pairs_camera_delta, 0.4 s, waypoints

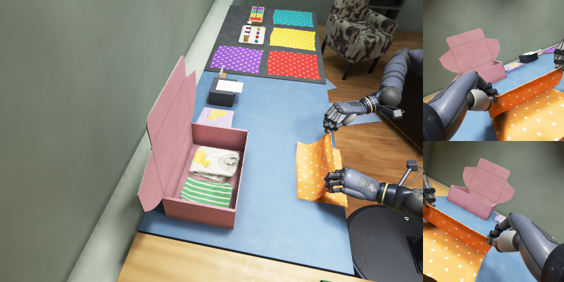R 431 -41 964, -50 74 46, -86 -40 -31, 0, tips 15 42 125, 22 50 125, 8 51 127, -13 47 121, -28 50 110. L 380 118 830, -32 15 94, 83 53 19, 0, tips 13 -47 123, 22 -52 126, 5 -53 127, -12 -47 121, -28 -49 110. Base. Camera 1588, -1 -68 -73

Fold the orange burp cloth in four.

R: position x=+25 y=+18 z=+16 rotation rx=+1.1 ry=-3.5 rz=+3.6 thumb thumb_x=+5 thumb_y=+38 thumb_z=-23 index index_x=-4 index_y=-23 index_z=-12 middle middle_x=-4 middle_y=-13 middle_z=-8 ring ring_x=+0 ring_y=+0 ring_z=+0 little little_x=+0 little_y=+0 little_z=+0 | L: position x=+23 y=+20 z=+12 rotation rx=+1.6 ry=-3.5 rz=+3.1 thumb thumb_x=+7 thumb_y=-33 thumb_z=-20 index index_x=-3 index_y=+25 index_z=-12 middle middle_x=+0 middle_y=+16 middle_z=-8 ring ring_x=+0 ring_y=-1 ring_z=+0 little little_x=+0 little_y=-1 little_z=+0 | base forward=+0 left=+0 turn_left=+0.0
